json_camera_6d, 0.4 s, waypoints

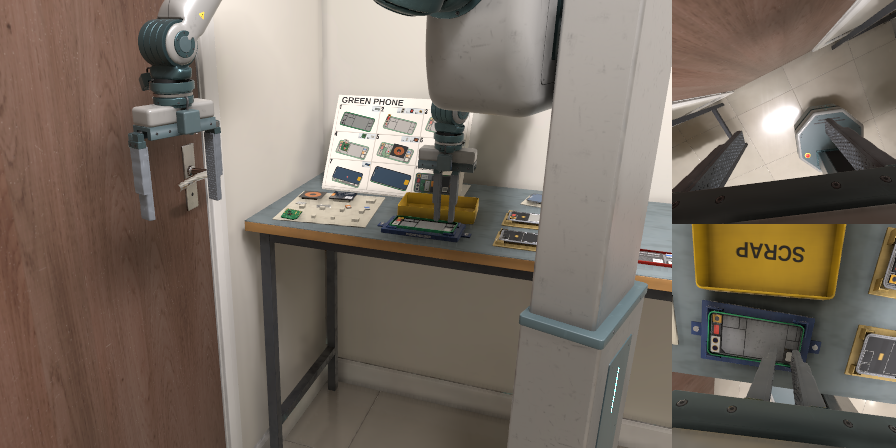R 261 -20 1482, 0 94 34, 93 12 -34, 23. L -259 -37 1040, 1 94 34, 63 -26 73, 128. Base. Camera 534, 0 -94 -34
{"right": {"position": [0.261, -0.020, 1.482], "rotation": [0.358, -0.317, 0.878, 0.934, 0.119, -0.337], "gripper": 0.023}, "left": {"position": [-0.259, -0.037, 1.040], "rotation": [-0.774, -0.208, 0.598, 0.633, -0.263, 0.728], "gripper": 0.128}, "base": [0.000, 0.000, 0.000]}

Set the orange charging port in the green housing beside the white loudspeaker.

{"right": {"position": [0.135, -0.067, 1.588], "rotation": [0.039, -0.342, 0.939, 0.999, 0.006, -0.040], "gripper": 0.023}, "left": {"position": [-0.260, -0.037, 1.041], "rotation": [-0.774, -0.209, 0.597, 0.633, -0.264, 0.728], "gripper": 0.128}, "base": [0.000, 0.000, 0.000]}
